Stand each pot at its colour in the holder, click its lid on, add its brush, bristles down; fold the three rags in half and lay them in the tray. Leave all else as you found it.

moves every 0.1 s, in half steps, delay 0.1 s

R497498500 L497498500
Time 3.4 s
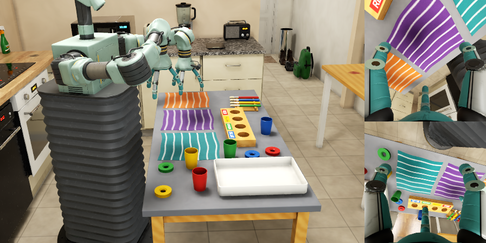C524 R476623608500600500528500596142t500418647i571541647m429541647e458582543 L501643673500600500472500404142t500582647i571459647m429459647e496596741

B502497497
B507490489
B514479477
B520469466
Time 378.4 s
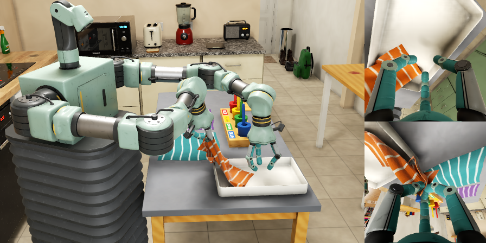C524 R517651549520591537450477583000t500490644i502504641m492502643e478603463 L563664522504600493587493452040t500528647i524486647m476486647e522603586

hold
R499498501 L499498499
hold
hold
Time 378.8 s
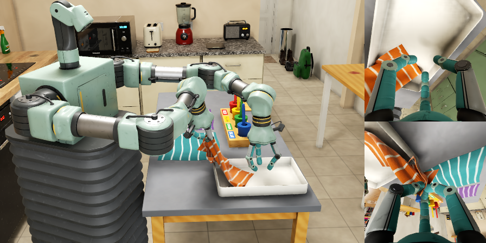C524 R517651549520591537450477583000t500490644i502504641m492502643e478603463 L564664522504600493587493452040t500528647i524486647m476486647e522603586

hold
hold
L489498497t500496500i496502500m504503500
L478502493501502501500t500495500i495503500m505503500
L462506488503502503500t500495500
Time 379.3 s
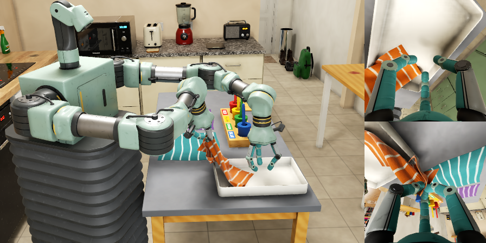C524 R517651549520591537450477583000t500490644i502504641m492502643e478603463 L563665522504600493587493452036t500526647i523487647m478487647e522604586

L448510485t500492497i490506496m511506495
L437514481504500504500t500499499i498501499m502501499
L433516480t500501501i501499501m498499501
L436518480504500504500
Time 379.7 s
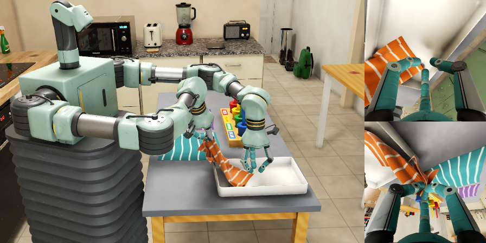C524 R517651549520591537450477583000t500490644i502504641m492502643e478603463 L555667519502600494587496451022t500520645i516491645m484491645e522605586

L443520482t500501501i502499501
L457524485503500503500
L469528490
L481530493
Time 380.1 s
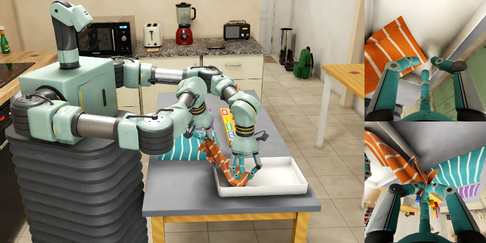C524 R517651549520591537450477583000t500490644i502504641m492502643e478603463 L546671517500600496587498451028t500522647i519489647m481489647e521608585

L486530496
L490528498
L494524500
L496522498
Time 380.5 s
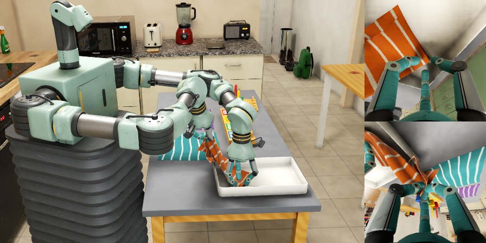C524 R517651549520591537450477583000t500490644i502504641m492502643e478603463 L544677516500600496587498451028t500522647i519489647m481489647e521611585

L497520500
hold
L497504500
hold
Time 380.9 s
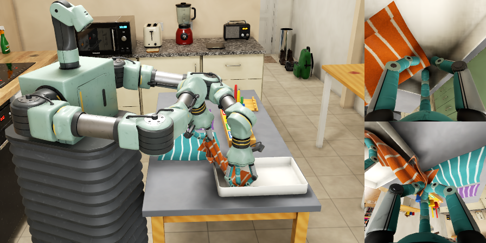C524 R517651549520591537450477583000t500490644i502504641m492502643e478603463 L544680516500600496587498451028t500522647i519489647m481489647e521613585

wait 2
L499498501t500497499i497502499m504502499
L497498503t500490496i489507495m512507494
L497498506t500497499i497502499m504502498
L497498506t500489495i486508492m514508492
